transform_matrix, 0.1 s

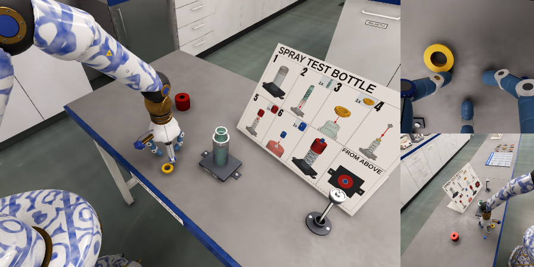R 477 152 15, 0 0 -100, 17 98 0, 47, tips 0 -32 147, 27 15 146, -27 16 146. Base. Camera 346 -340 593, 32 63 -71, 87 -49 -4
matrix: -0.985 0.174 0.002 0.477 0.174 0.985 -0.002 0.152 -0.003 -0.001 -1.000 0.015; gripper: 0.047; thumb: 0.000 -0.032 0.147; index: 0.027 0.015 0.146; middle: -0.027 0.016 0.146
base: 0.000 0.000 0.000

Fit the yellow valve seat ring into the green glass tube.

matrix: -0.985 0.174 0.003 0.477 0.174 0.985 -0.001 0.152 -0.003 0.000 -1.000 0.027; gripper: 0.054; thumb: 0.000 -0.038 0.147; index: 0.033 0.018 0.147; middle: -0.033 0.019 0.147
